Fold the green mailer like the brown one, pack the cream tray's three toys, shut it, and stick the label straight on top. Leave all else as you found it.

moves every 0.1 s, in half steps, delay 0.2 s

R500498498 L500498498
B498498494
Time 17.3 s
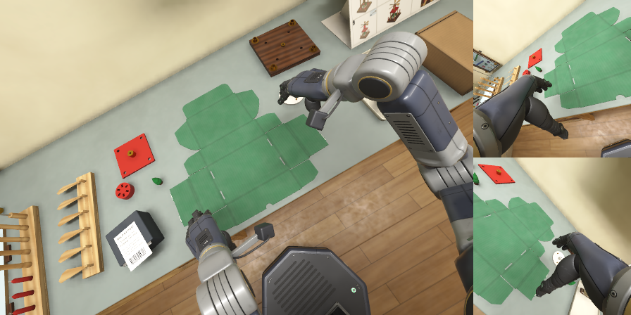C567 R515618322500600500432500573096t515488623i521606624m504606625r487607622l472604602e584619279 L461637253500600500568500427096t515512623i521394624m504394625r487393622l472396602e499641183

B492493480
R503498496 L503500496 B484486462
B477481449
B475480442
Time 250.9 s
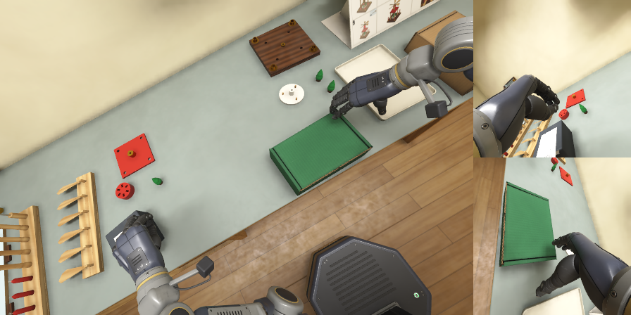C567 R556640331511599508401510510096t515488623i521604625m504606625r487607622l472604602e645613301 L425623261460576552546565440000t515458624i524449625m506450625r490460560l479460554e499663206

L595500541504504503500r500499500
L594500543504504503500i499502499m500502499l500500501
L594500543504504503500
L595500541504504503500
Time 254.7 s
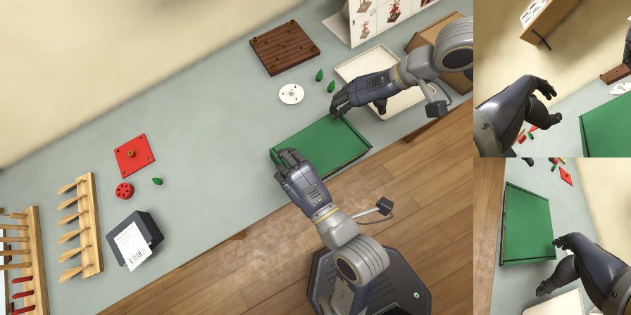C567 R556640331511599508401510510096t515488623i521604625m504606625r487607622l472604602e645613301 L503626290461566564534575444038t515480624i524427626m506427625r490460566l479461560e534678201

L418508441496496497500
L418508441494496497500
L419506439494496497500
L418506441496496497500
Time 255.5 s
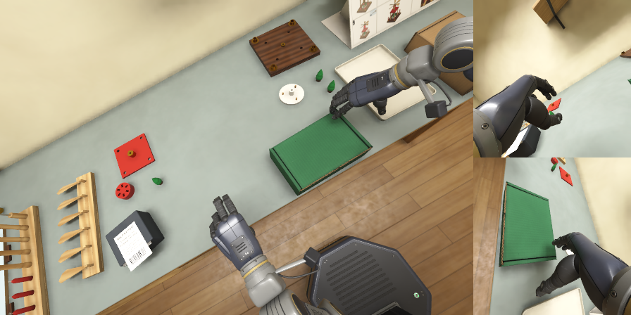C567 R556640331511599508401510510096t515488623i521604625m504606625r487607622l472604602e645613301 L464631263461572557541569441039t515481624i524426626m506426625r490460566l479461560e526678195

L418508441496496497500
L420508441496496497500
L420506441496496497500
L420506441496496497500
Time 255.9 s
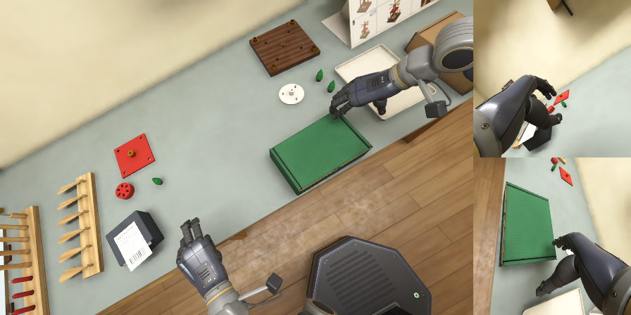C567 R556640331511599508401510510096t515488623i521604625m504606625r487607622l472604602e645613301 L446633250461575554544567440039t515481624i524426626m506426625r490460566l479461560e517676196

L418508441494496497500
L420508443494496497500
L420506441496494497500
L420508441496494497500
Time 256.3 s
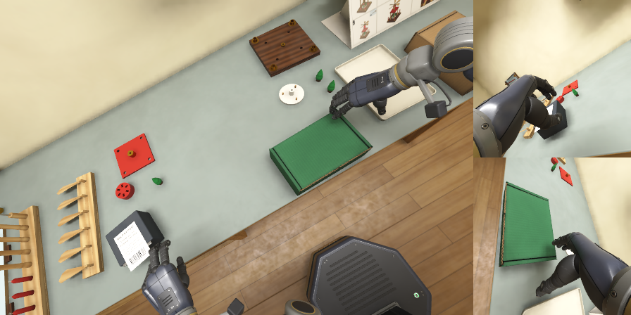C567 R556640331511599508401510510096t515488623i521604625m504606625r487607622l472604602e645613301 L428635237461577550547563439039t515481624i524426626m506426625r490460566l479461560e506671196

L421512447496496497500
L428526466
L439540490498498500500
L453552513
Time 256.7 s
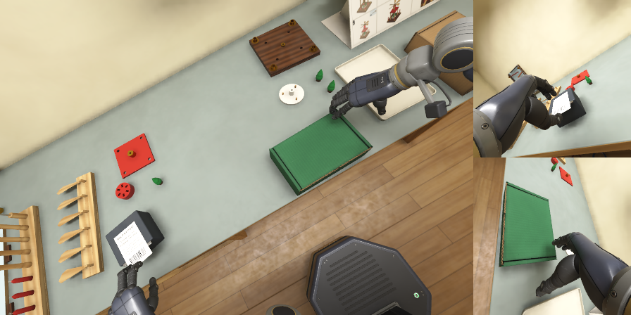C567 R556640331511599508401510510096t515488623i521604625m504606625r487607622l472604602e645613301 L412637226462579547550561439039t515481624i524426626m506426625r490460566l479461560e498666194

L470552526
L487532520
L499508508
L502498500500498500500
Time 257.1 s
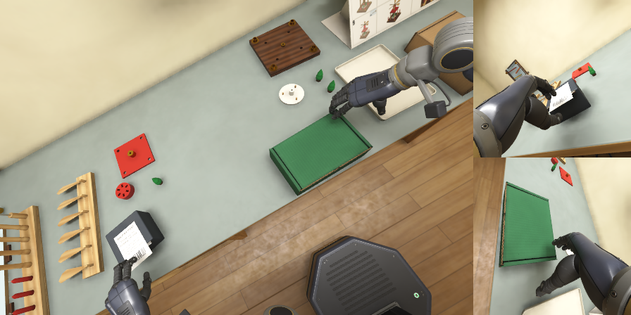C567 R556640331511599508401510510096t515488623i521604625m504606625r487607622l472604602e645613301 L402649230462580546551560438039t515481624i524426626m506426625r490460566l479461560e496665194

L502498498
hold
hold
hold
L504498499
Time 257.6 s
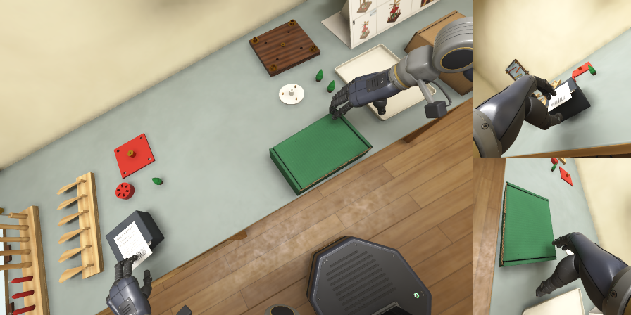C567 R556640331511599508401510510096t515488623i521604625m504606625r487607622l472604602e645613301 L402649230461580546551560439039t515481624i524426626m506426625r490460566l479461560e497665194

L506496499
hold
L502498500
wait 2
L487502516
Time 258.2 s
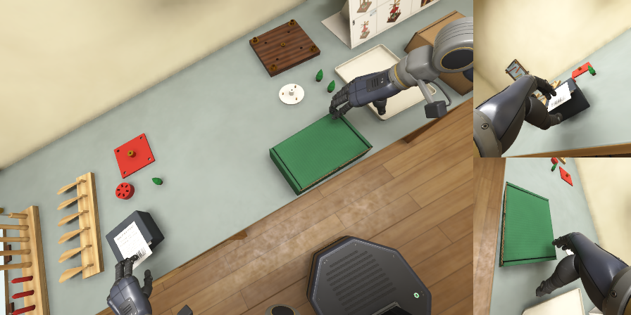C567 R556640331511599508401510510096t515488623i521604625m504606625r487607622l472604602e645613301 L403649230461580546551560439039t515481624i524426626m506426625r490460566l479461560e497666194

L473508532
L472508534
L480504527
L485500520
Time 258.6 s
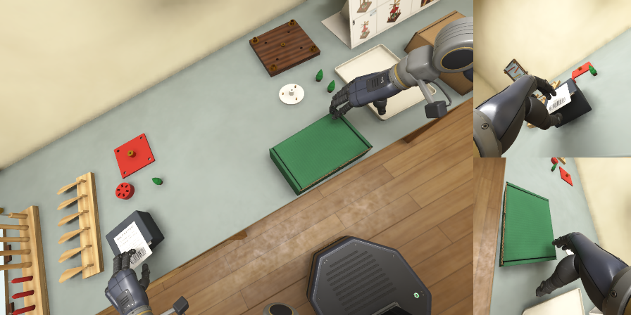C567 R556640331511599508401510510096t515488623i521604625m504606625r487607622l472604602e645613301 L398650236462580546551560439039t515481624i524426626m506426625r490460566l479461560e495663196

L490498515
hold
hold
hold
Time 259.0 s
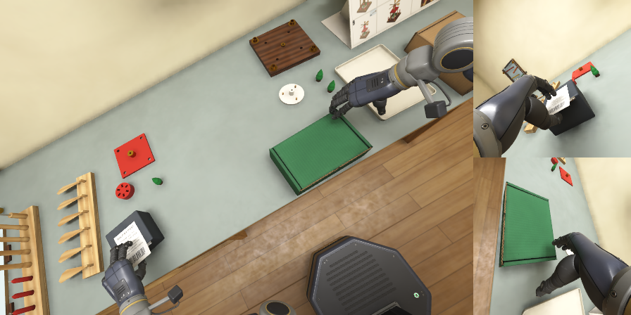C567 R556640331511599508401510510096t515488623i521604625m504606625r487607622l472604602e645613301 L395651239461580546551560439039t515481624i524426626m506426625r490460566l479461560e493662197

L502496498t500494500i500506500m500505500
L503496496
L503494496t500494500i500506500m500505500
L503494496t500495500i500506500m500506500
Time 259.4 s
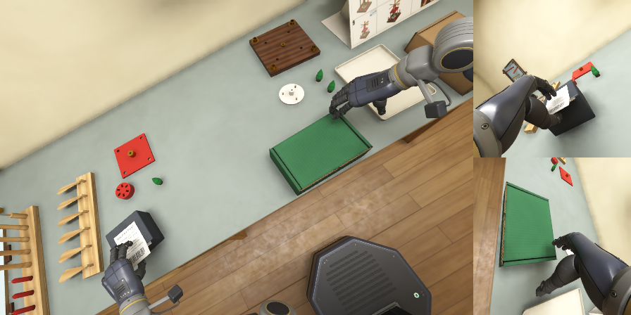C567 R556640331511599508401510510096t515488623i521604625m504606625r487607622l472604602e645613301 L395650239461580546551560439031t515477624i524430626m506430626r490460566l479461560e493662197

L505494497t500496500i500506500m500505500
Lt500501500i500506500m500506500
L505496497i500506500m500506500
L505494497i500506500m500506500
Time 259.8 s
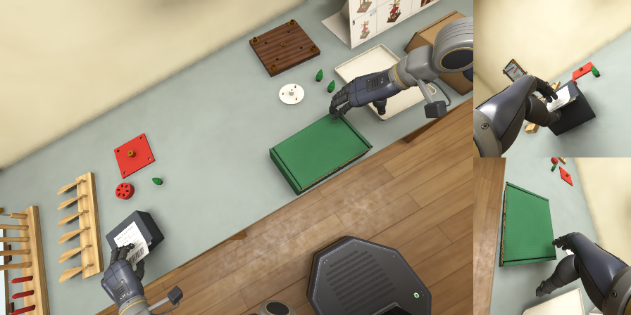C567 R556640331511599508401510510096t515488623i521604625m504606625r487607622l472604602e645613301 L396650238461580546551560439022t515474625i524437626m506436626r490460566l479461560e493662197

L503494496i500507500m500506500
L503494496i500507500m500506500
L505496497i500507500m500506500
L505496497m500506500
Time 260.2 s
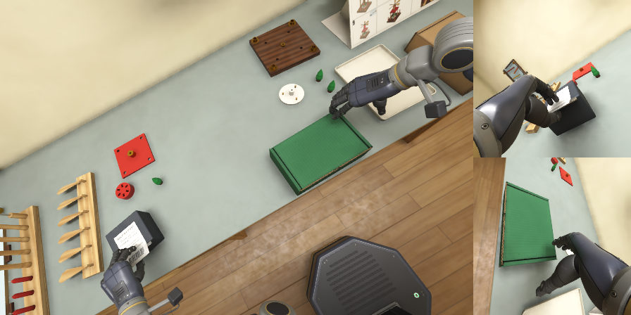C567 R556640331511599508401510510096t515488623i521604625m504606625r487607622l472604602e645613301 L396649238461580546551560439016t515475625i524445626m506444626r490460566l479461560e493662197

L505496497t501487497i498506497m500505497r500500499l500500499
Lt500494500i500501499m500502499r499500500l500499500
L503496496t500494500i500499500l500499500
L505494497t499498501
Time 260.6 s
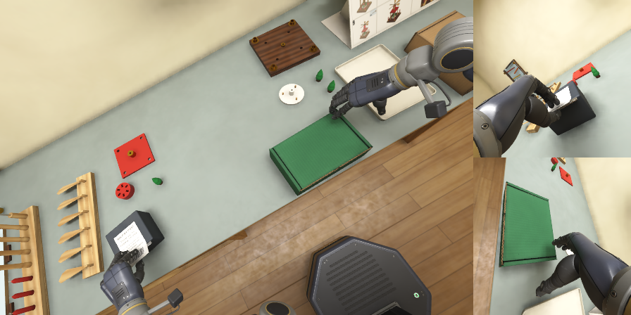C567 R556640331511599508401510510096t515488623i521604625m504606625r487607622l472604602e645613301 L396648237461580546551560439002t516468623i523452624m506450624r490460566l479461559e493662197

Lt500495501l500501500
Lt500494500r501500500l500501500
Lt500494500
Lt500493500
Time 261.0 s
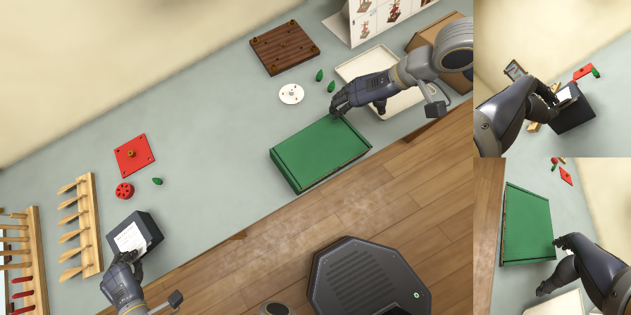C567 R556640331511599508401510510096t515488623i521604625m504606625r487607622l472604602e645613301 L397648237461580546551560439000t515464625i523449625m506449625r490460566l478461560e493662197

hold
Lt501484494i498508497m499507497r500500498l501500499
Lt503472486i496516493m498514492r500500497l501500497
Lt505463478i494521490m498519488
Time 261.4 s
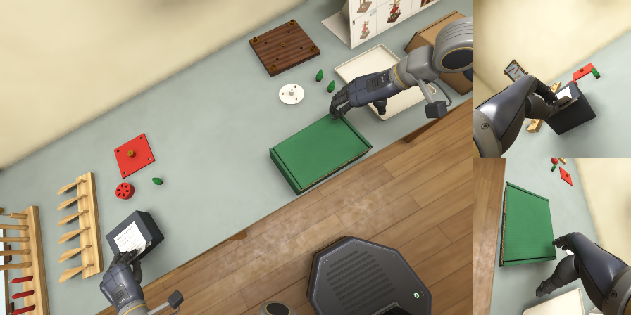C567 R556640331511599508401510510096t515488623i521604625m504606625r487607622l472604602e645613301 L397648237461580546551560439000t515461626i524448626m506448626r490460566l478461560e493662197

Li493519490r500500497l501500497
L504494501i492517491m496516490r500500497l501500497
L502490498t505465480i493518491
L502488498r499500497l500500498
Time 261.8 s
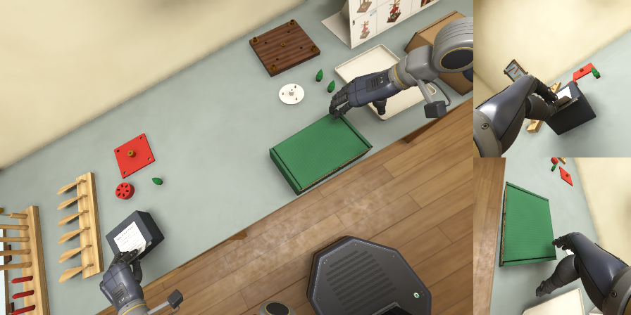C567 R556640331511599508401510510096t515488623i521604625m504606625r487607622l472604602e645613301 L397648237461580546551560439000t515459624i524450625m506450624r491460562l480461556e493662197

L502488498l500500498
L502488498i493518490r500499497
L502488498
L502492498r500499498l500499499
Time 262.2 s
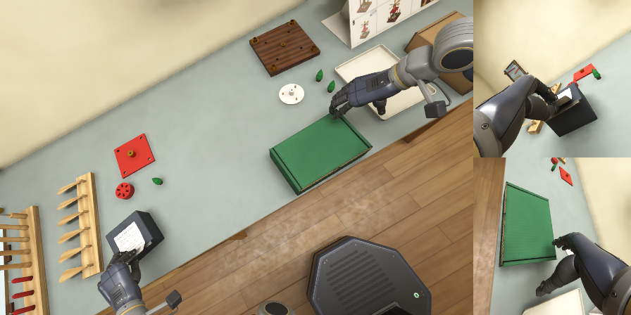C567 R556640331511599508401510510096t515488623i521604625m504606625r487607622l472604602e645613301 L397646237461580546551560439000t515459624i525450625m507450624r490460559l479461553e493661197

hold
hold
L499478504t506465480i494517491r499499499l500499499
L494456509
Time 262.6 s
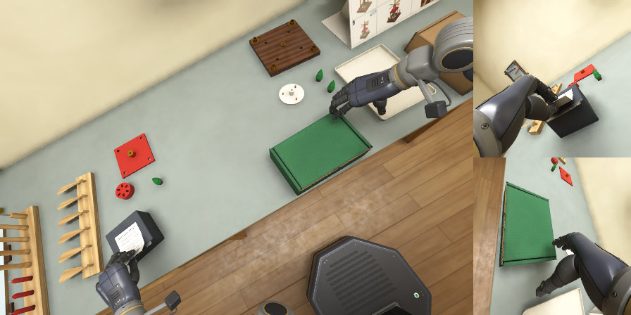C567 R556640331511599508401510510096t515488623i521604625m504606625r487607622l472604602e645613301 L397645237461580546551560439000t515460624i525451625m507450624r490459557l479460552e492661197

L487438516
L484428522m497517489r500498499l500499499
L487424528
L501430535500502502500
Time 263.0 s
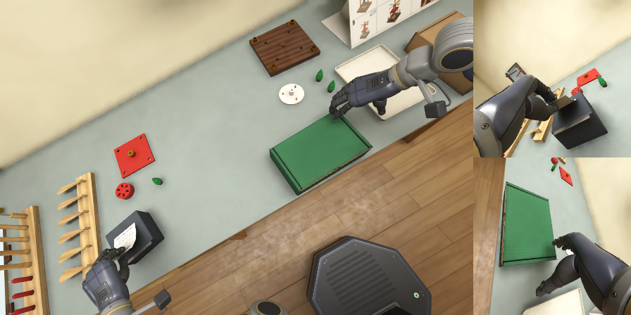C567 R556640331511599508401510510096t515488623i521604625m504606625r487607622l472604602e645613301 L394633241461580546551560439000t515459624i523450625m507450624r490458556l478459551e486654199

L540454541502502502500
L578478545504502503500
L596492545505504505500
L598498544506504503500
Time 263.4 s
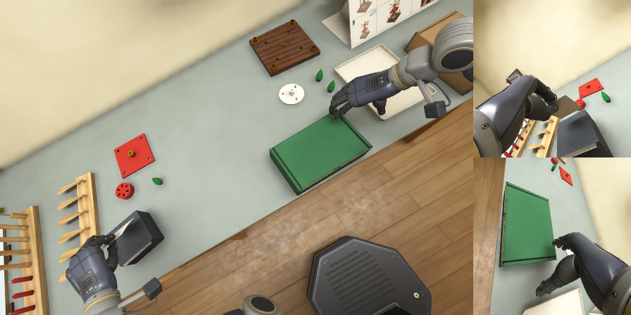C567 R556640331511599508401510510096t515488623i521604625m504606625r487607622l472604602e645613301 L401623250461579547550561439000t515459624i523450625m507450624r490457556l478458550e486652204

L599500542504504503500
L599500542504504503500
L598500544504506503500
L596500543504506503500
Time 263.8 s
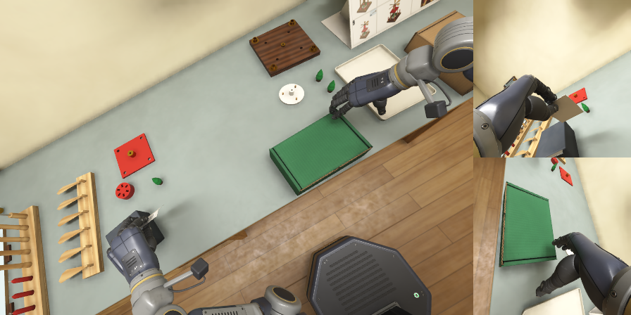C567 R556640331511599508401510510096t515488623i521604625m504606625r487607622l472604602e645613301 L420622258460576551547565440000t515459624i523450625m507450624r490457556l478458550e495660206

L596500543506504503500
L596500543506504503500
L597500542504504501500
L599500542504504503500
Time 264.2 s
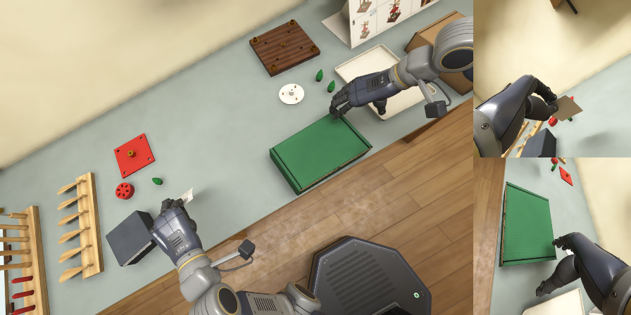C567 R556640331511599508401510510096t515488623i521604625m504606625r487607622l472604602e645613301 L444623270460573555543568441000t515459624i523450625m507450624r490457556l478458550e510669207

L596500543504504503500
L596500543504506503500
L597498542504506503500
L597500542504504503500
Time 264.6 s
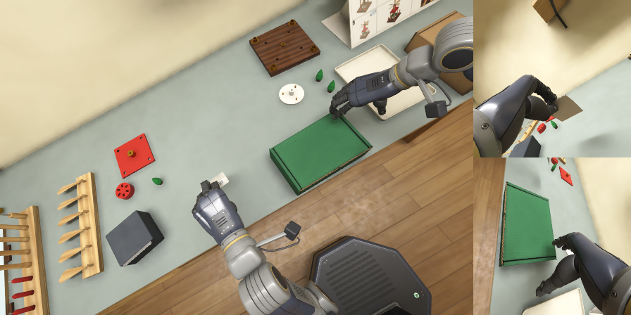C567 R556640331511599508401510510096t515488623i521604625m504606625r487607622l472604602e645613301 L466623280461571559540571441000t515459624i523450625m507450624r490457556l478458550e520673207

L596500543506504503500
L596500543506504503500
L597500542504504503500
L597500542504504503500
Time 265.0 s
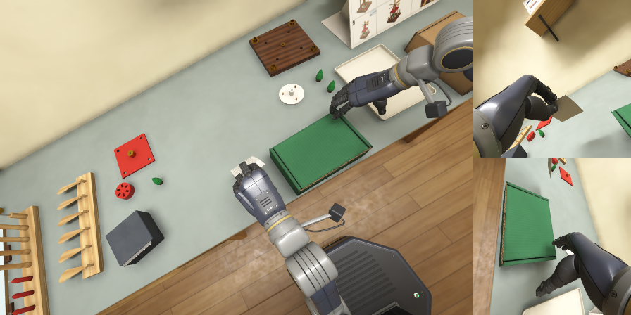C567 R556640331511599508401510510096t515488623i521604625m504606625r487607622l472604602e645613301 L487623290461568562536574443000t515459624i523450625m507450624r490457556l478458550e528675206

L594502543504504503500
L594502543504504503500
L597500542506504503500
L597500542506504503500
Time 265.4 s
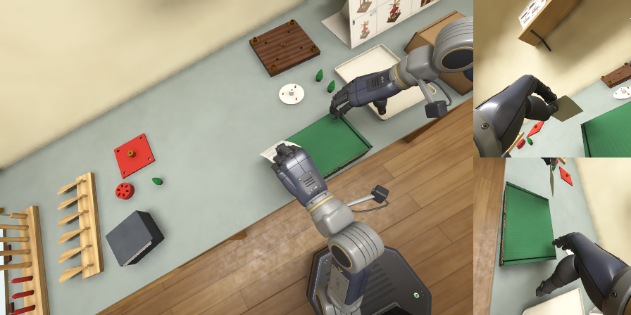C567 R556640331511599508401510510096t515488623i521604625m504606625r487607622l472604602e645613301 L509623300461565565533576444000t515459624i523450625m507450624r490457556l478458550e534675209

L595498541504504503500
L587500538504504503500
L553500523
L517498505
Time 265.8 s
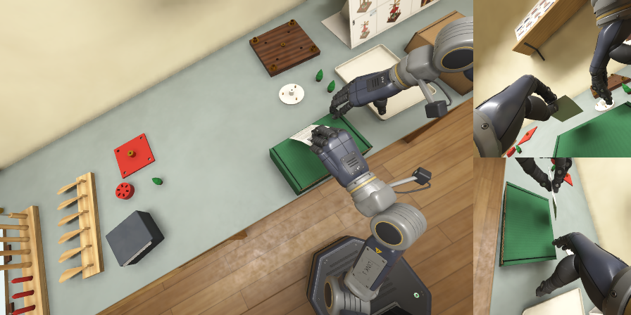C567 R556640331511599508401510510096t515488623i521604625m504606625r487607622l472604602e645613301 L530623309462562569530578446000t515459624i523450625m507450624r490457556l478458550e539673213

L500498498
hold
R497498495 L499504496
R487502490 L495528491493502493500
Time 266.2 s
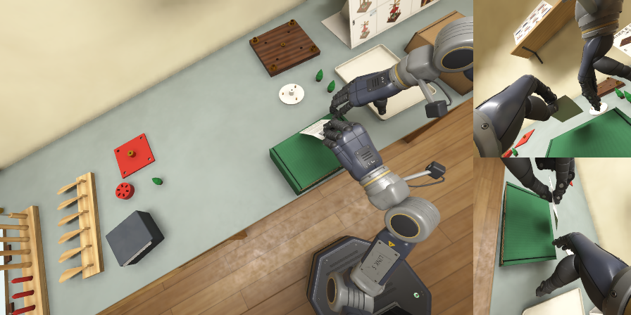C567 R556640331511599508401510510096t515488623i521604625m504606625r487607622l472604602e645613301 L532623311462562569529579446000t515459624i523450625m507450624r490457556l478458550e540673214

R478506482 L494554487488502488500
R473506478 L497562483491502491500
R471506475 L502558484498500498500
R473506476 L509552481504500503500
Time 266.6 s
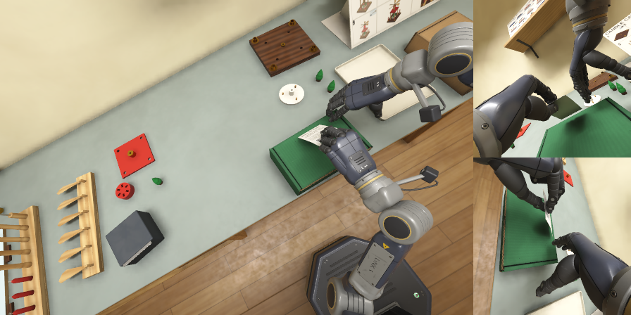C567 R552641328511599508401510510096t515488623i521604625m504606625r487607622l472604602e642613302 L532633308467568566533573441000t515459624i523450625m507450624r490457556l478458550e540675208

R475506478 L514548476506500503500
R473508478 L511542480506500503500
R473510478e484494501 L506536487
R471518475e482498501 L503522492
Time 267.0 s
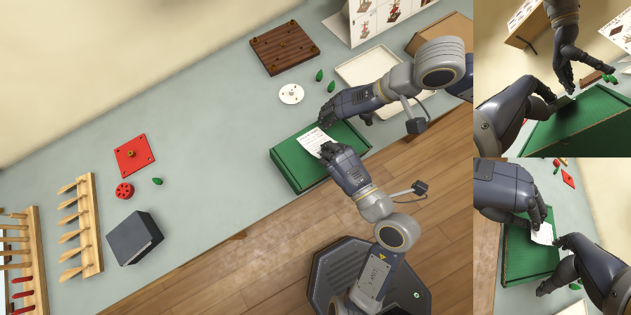C567 R547643324511599508401510510096t515488623i521604625m504606625r487607622l472604602e639614302 L534643305466565567532576443000t515459624i523450625m507450624r490457556l478458550e540679199

R472526473 L501506496t507466481m498518489
R482526483
R493518493
R500512498
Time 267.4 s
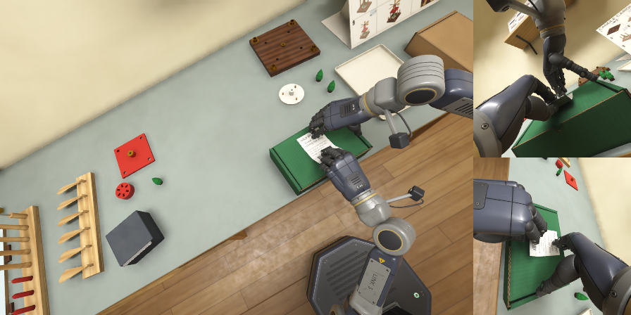C567 R541648319510599508401510510096t515488623i521604625m504606625r487607622l472604602e635615302 L534647304465565568532576444000t515459624i523450625m506450624r490457556l478458550e540680193

hold
R502510498499500496500m500502501
hold
Rm500503501 Lt506468483m499516489
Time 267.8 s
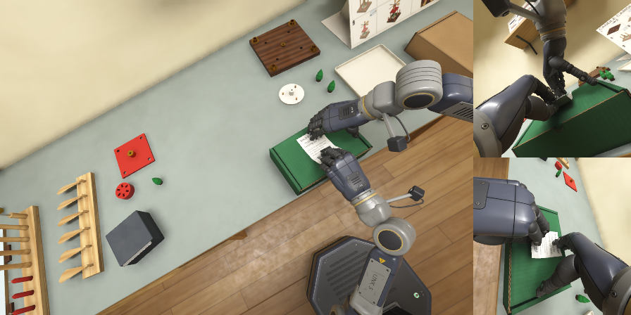C567 R541648319509599508401508510096t515488623i521604625m504605625r487607622l472604602e635616302 L534647304465565568532576444000t515459624i523450625m506450624r490457556l478458550e540680193

Lt503483493i498509496m500508495
Lt500501500i500499500m500500501
Lt500501500i500498500m500498500
Rm501504500 Lt500502500i500497500m499497500
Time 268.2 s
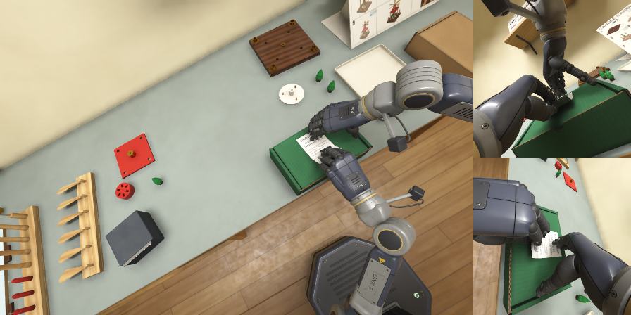C567 R541648319509599508401508510096t515488623i521604625m504605625r487607622l472604602e635616302 L534647304465565568532576444000t515461624i523450625m507450625r490457556l478458550e540680193

Lt500503500i500496500m500496500
Lt500509500i500490500m500490500r500502502l500501502
Lt501518500i500485500m500484500r500501503l500501503
Rm501504500 Lt501519499i500486500m500486500r500502507l501502506
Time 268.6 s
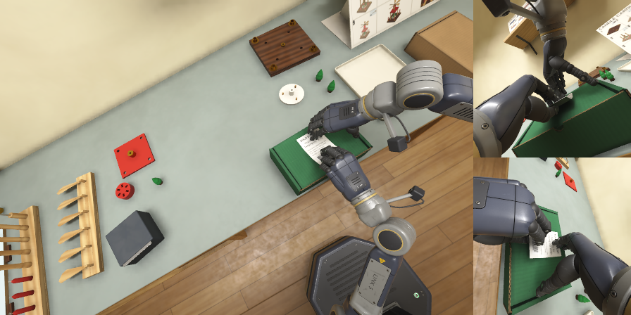C567 R541648319509599508401508510096t515488623i521604625m504605625r487607622l472604602e635616302 L534647304465565568532576444005t514465624i523445625m506445625r490457556l478459551e540680193

Rm500505500 L500498498502500500500t501517499i501491500r500500505l500500504
Lt500514500r500501502l500500502
Lt500513500r500500502l500500502
Lt500513501r500500502
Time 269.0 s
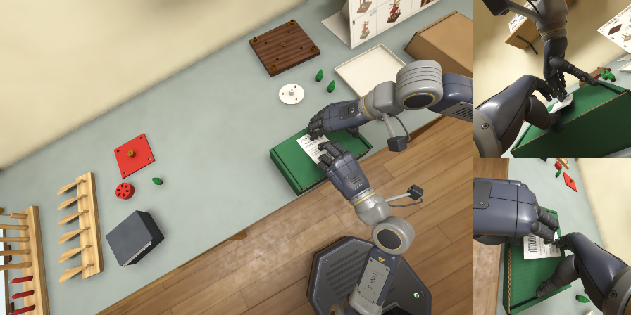C567 R541648319509599508401508510096t515488623i521604625m505605625r487607622l472604602e635616302 L534646304465564568532577444029t515476623i523431625m506431625r490458562l478460556e540680194

Rm499505500 Lr500500502
Lt500512502r500500502l501500502
Rm499506500 L503502496
Lr500501501
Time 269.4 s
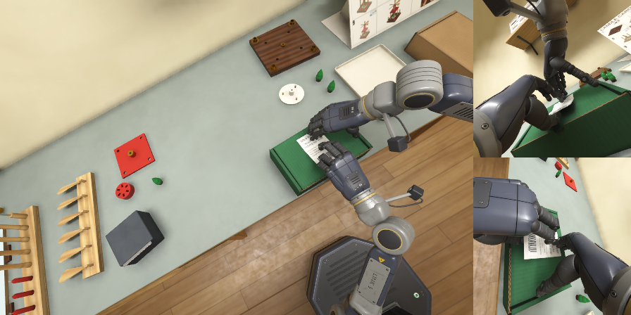C567 R541648319509599508401508510096t515488623i521604625m504606625r487607622l472604602e635616302 L534646304465564569532577445033t516479623i524431625m506431625r490459564l478460558e540680193

Lt499510502r500501501l500501501
L498504500
L498502500t499509502
L498500500
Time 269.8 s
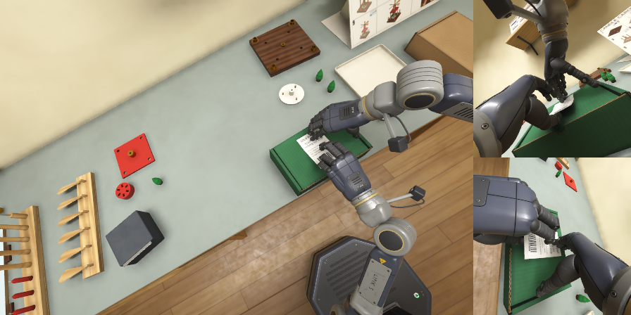C567 R541648319509599508401508510096t515488623i521604625m504606625r487607622l472604602e635616302 L534645304465564569531577445034t515479624i524431625m506431625r490460566l478461560e540680194

L501496494t499508501
L504488486
L510474475t499504500
L515460466t500498499
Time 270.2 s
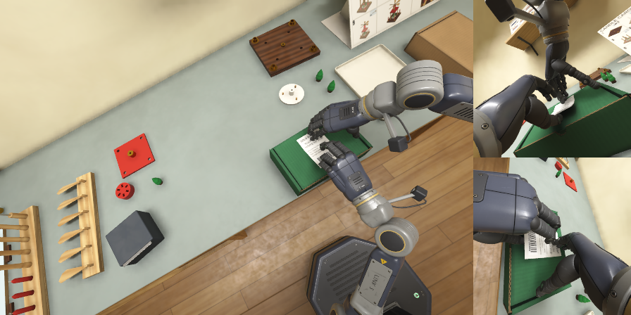C567 R541648319509599508401508510096t515488623i521604625m504606625r487607622l472604602e635616302 L535644302465564568532577444039t515485626i524431625m506431625r490460566l478461560e540680194

R500502500 L502458464t501491499
R500492500 L477462464t501491499
R509490509 L459464465
R523492524m500499500 L457466463t500497500
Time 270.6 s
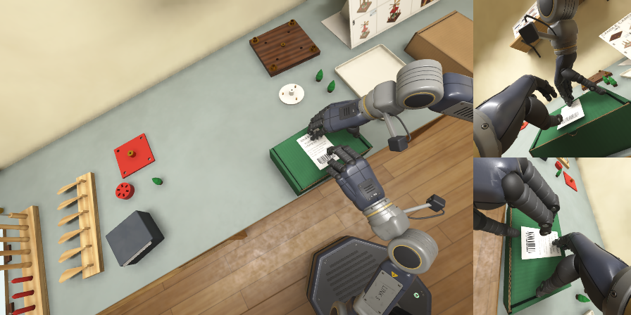C567 R541648319509599508401509510096t515488623i521604625m504609625r487607622l472604602e635616302 L536636296465564568531577444035t515481625i524431625m506431625r490460566l478461560e540680195

R525502524m500496500 L459466463
R513514510m500496500 L461464466
R502514500m500497500 L470474475
R500510498 L486490488
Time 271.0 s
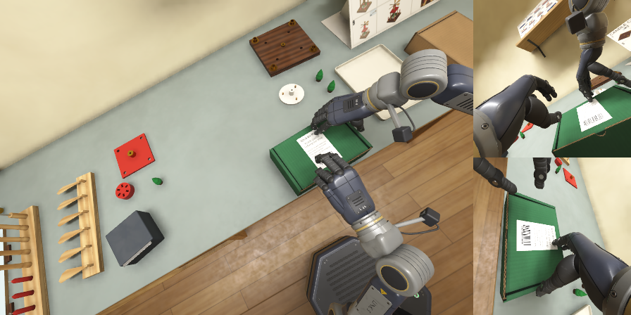C567 R544648323510599508401509510096t515488623i521604625m504608625r487607622l472604602e637616302 L525628288465564568532577444031t515477625i524431625m506431625r490460566l478461560e539680195

R502504498m500498501
R502492498m501498501 L500500500
R480488487m501497501
R444492467e451480502
